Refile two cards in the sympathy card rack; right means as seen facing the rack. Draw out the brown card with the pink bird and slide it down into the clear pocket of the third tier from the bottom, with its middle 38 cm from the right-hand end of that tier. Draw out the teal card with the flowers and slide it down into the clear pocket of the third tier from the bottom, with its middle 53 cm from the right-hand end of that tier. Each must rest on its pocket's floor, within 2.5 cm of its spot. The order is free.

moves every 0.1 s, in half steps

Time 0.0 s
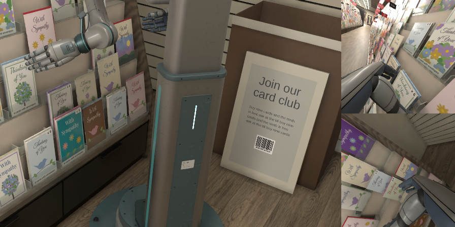C528 R490630691406514469479548585093t515490622i521603619m504605623r487605619l472601598e551537716 L407647610431554548557500582093t515510622i521397619m504395623r487394619l472398598e432569667

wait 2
Li501500500r500508502l500502501
Li502500500m501500500r500536501l501519507
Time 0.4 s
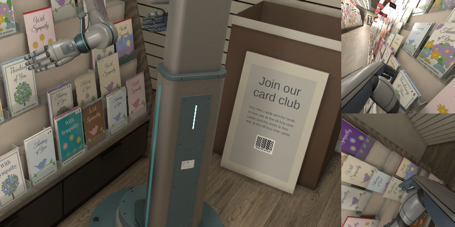C528 R490630691406514469479548585093t515490622i521603619m504605623r487605619l472601598e551537716 L407647610431554548557500582093t515510622i521397619m504395623r487396620l472399599e432569667

Lm502500500r501558485l504543503
Li502500500r503562465l509561482
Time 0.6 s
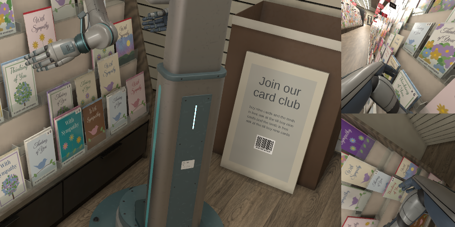C528 R490630691406514469479548585093t515490622i521603619m504605623r487605619l472601598e551537716 L407647610431554548557500582093t515510622i523397619m505395623r487428621l473417605e432569667

Lr504540461l509550468
Lr503518471l507528470
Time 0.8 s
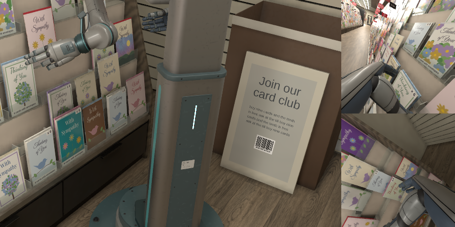C528 R490630691406514469479548585093t515490622i521603619m504605623r487605619l472601598e551537716 L407647610431554548557500582093t515510622i524397619m506395623r490464593l479459589e432569667

Lr501503489l503508483
Lt500499500i500501500m500501500r500502494
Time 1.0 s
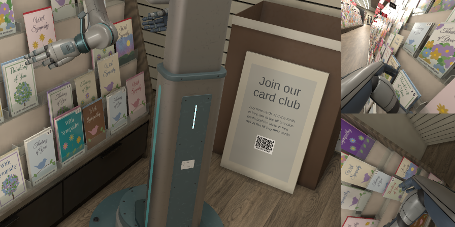C528 R490630691406514469479548585093t515490622i521603619m504605623r487605619l472601598e551537716 L407647610431554548557500582093t515510622i524397619m506395623r491468581l481467574e432569667

L502504502498502500500t500488500i500510503m500512500l501500497
L507508507496506500500r500501497
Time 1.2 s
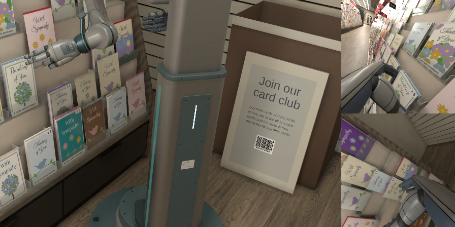C528 R490630691406514469479548585093t515490622i521603619m504605623r487605619l472601598e551537716 L407647611431554548557500582093t515507622i524399620m506398623r491468580l481467572e432569667

L512518517492510503500t500489500m500512500
L519528524489518505500t500488500i500510502m500511500
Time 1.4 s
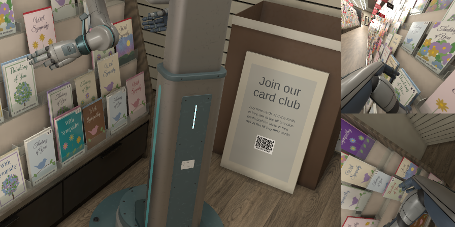C528 R490630691406514469479548585093t515490622i521603619m504605623r487605619l472601598e551537716 L409649612432555549560503580077t515499622i524406622m506407623r491469579l481467571e434571667

L526538531485524506500t500489500i500512501m500512500
L533544538481528506500t500490500i500512501m500512500
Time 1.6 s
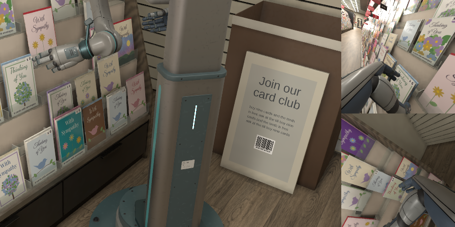C528 R490630691406514469479548585093t515490622i521603619m504605623r487605619l472601598e551537716 L411653616436556552567509574064t515492622i524412623m506414623r491469579l481467571e440575668

L537548542479530507500t500493500i500511500m500512500
L539550542479530507500t500495500i500510500m500512500
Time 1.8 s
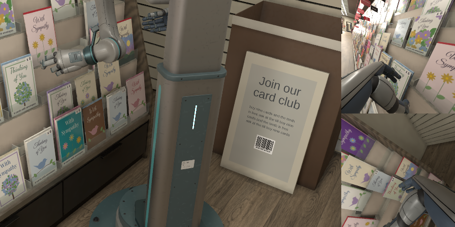C528 R490630691406514469479548585093t515490622i521603619m504605623r487605619l472601598e551537716 L416658620440559554574516565052t515487622i524419623m506421623r491469579l481467571e447579669

L537550542479530507500t500495500i500509500m500513500e545534492
L535550542479530507500t500494500i500512500m501506500e527532487
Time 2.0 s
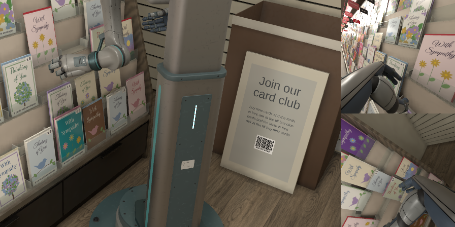C528 R490630691406514469479548585093t515490622i521603619m504605623r487605619l472601598e551537716 L420664625444562556581523555042t515484622i524426623m506429623r491469579l481467571e453583668

L533550542479530507500t500493500i500507500m501506500e520530485
L536550544479532507500t500492500i500506500m500503500e520528485
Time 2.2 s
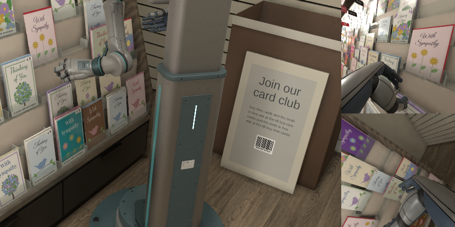C528 R490630691406514469479548585093t515490622i521603619m504605623r487605619l472601598e551537716 L424669630449565557585529543033t515480622i524432623m507432623r491469579l481467571e455586666

L536550544479532507500t500490500e518526486
L533548542478532505500t500494498i499505499m500504499r500500499l501500500e516522486
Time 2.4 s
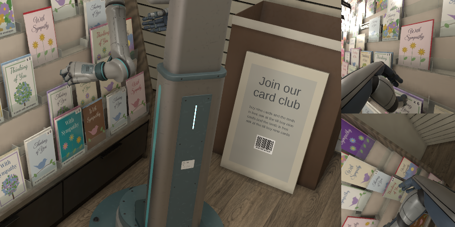C528 R490630691406514469479548585093t515490622i521603619m504605623r487605619l472601598e551537716 L427673633453567557588534534028t515477622i524433623m506434623r491469579l481467571e457589665

L532550544478532505500t501483494i498510497m500509496r500501496l501501497e512520486
L532550546479532507500t500498500i500499500m500499500r500500499l501500500e508520487
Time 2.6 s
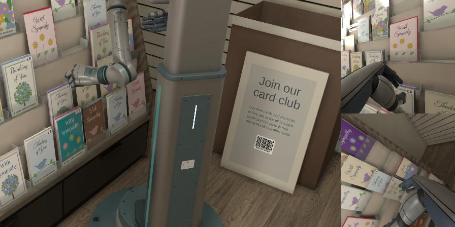C528 R490630691406514469479548585093t515490622i521603619m504605623r487605619l472601598e551537716 L431679638458571557590538520020t515472622i524436623m506436623r491468578l482468570e459591663

L532550544479530507500m500497501l500500501e504520487
L532550544479530507500i501494501e500518486
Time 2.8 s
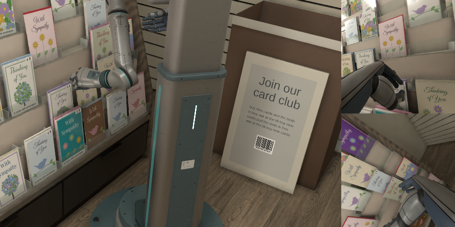C528 R490630691406514469479548585093t515490622i521603619m504605623r487605619l472601598e551537716 L435684643462574556591542507013t516466620i523438622m506438622r491469577l482468569e459594662

L528550547479532507500e494516487
L526550549478532505500e488514485
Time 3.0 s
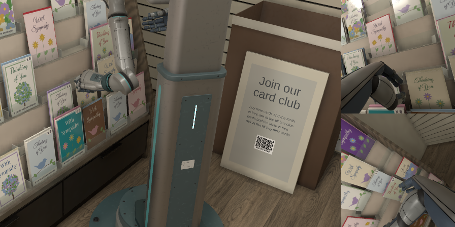C528 R490630691406514469479548585093t515490622i521603619m504605623r487605619l472601598e551537716 L438690648466577554590544493020t515470622i524435623m506435623r491468578l481468570e459596660

L526550549478530505500e486514486
L524550549479530507500e495512489
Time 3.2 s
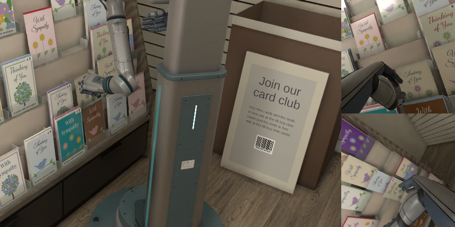C528 R490630691406514469479548585093t515490622i521603619m504605623r487605619l472601598e551537716 L442697655471582550586545476021t515470622i524435623m506435623r491468578l481468570e458597658

L519546544480528504500
L515536537484522504500
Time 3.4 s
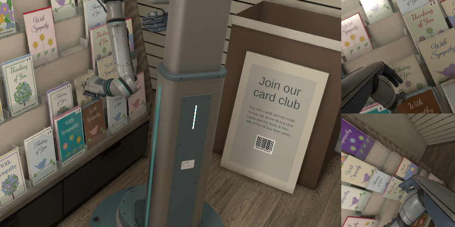C528 R490630691406514469479548585093t515490622i521603619m504605623r487605619l472601598e551537716 L444701659473584547583545466021t515470622i524435623m506435623r491468578l481468570e458598657

L509524525490516503500
L506514513494508501500
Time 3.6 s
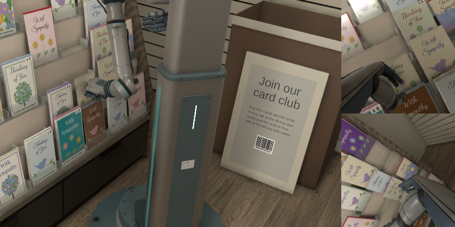C528 R490630691406514469479548585093t515490622i521603619m504605623r487605619l472601598e551537716 L445705663476586545578545457021t515470622i524435623m506435623r491468578l481468570e458599657

L503506506498504498500
hold
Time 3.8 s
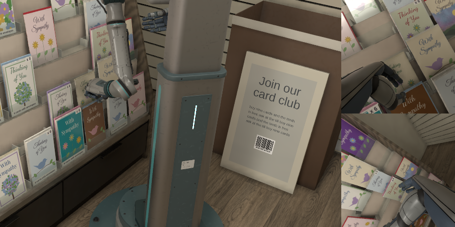C528 R490630691406514469479548585093t515490622i521603619m504605623r487605619l472601598e551537716 L446706663477587544578544455021t515470622i524435623m506435623r491468578l481468570e458599657

L500500500500500500500
hold
hold
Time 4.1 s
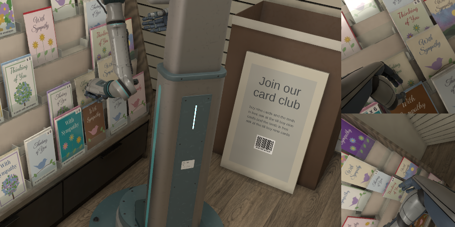C528 R490630691406514469479548585093t515490622i521603619m504605623r487605619l472601598e551537716 L446706663477587544578544455021t515470622i524435623m506435623r491468578l481468570e458599657

L496506502
L491518509500502500500
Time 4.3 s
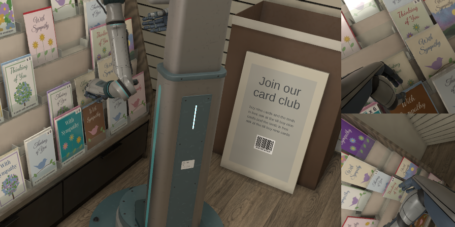C528 R490630691406514469479548585093t515490622i521603619m504605623r487605619l472601598e551537716 L446706664477587544578544455021t515470622i524435623m506435623r491468578l481468570e458599656

L489526511
L493528507500500498500
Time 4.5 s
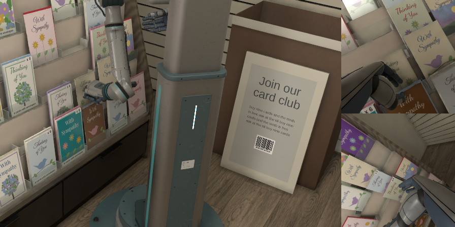C528 R490630691406514469479548585093t515490622i521603619m504605623r487605619l472601598e551537716 L444710665477587544578544455021t515470622i524435623m506435623r491468578l481468570e457601655

L496522502498500496500
L498514500498500496500
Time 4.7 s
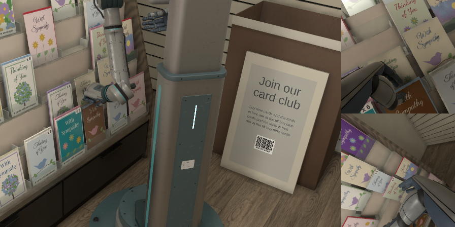C528 R490630691406514469479548585093t515490622i521603619m504605623r487605619l472601598e551537716 L444712665478587544578542454021t515470622i524435623m506435623r491468578l481468570e457602653

L506506497495500495500
L513500492495500491500
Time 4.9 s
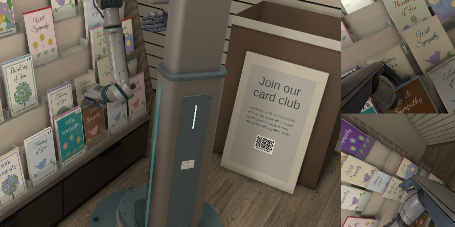C528 R490630691406514469479548585093t515490622i521603619m504605623r487605619l472601598e551537716 L445713665480589542579540454021t515470622i524435623m506435623r491468578l481468570e456602653

L519496490492500485500
L519494490490500481500
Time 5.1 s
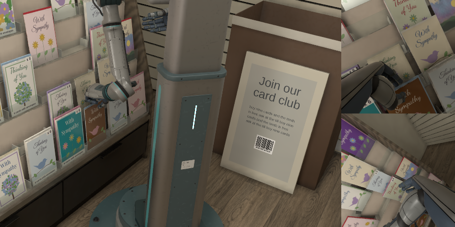C528 R490630691406514469479548585093t515490622i521603619m504605623r487605619l472601598e551537716 L447712663486591539581533452021t515470622i524435623m506435623r491468578l481468570e455601655

L515502492489500479500
L512516497489500479500
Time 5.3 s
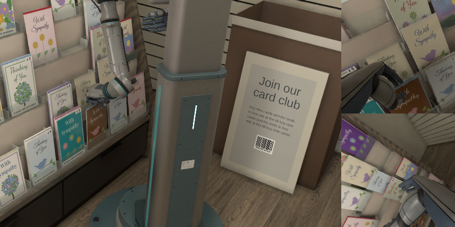C528 R490630691406514469479548585093t515490622i521603619m504605623r487605619l472601598e551537716 L449713662493593536584525451021t515470622i524435623m506435623r491468578l481468570e453598657

L504522498490500483500
L500522500492500485500
